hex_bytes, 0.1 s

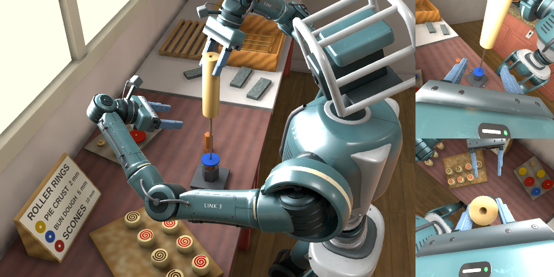R 8 642 1057, -37 89 -26, -59 -1 80, 49. L -99 771 1005, 81 43 41, 45 -1 -89, 75. Base. Camera 1917, 0 65 76, 100 0 0

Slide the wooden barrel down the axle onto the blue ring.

7837F98F0800800800A9D800800800800800800517800800800
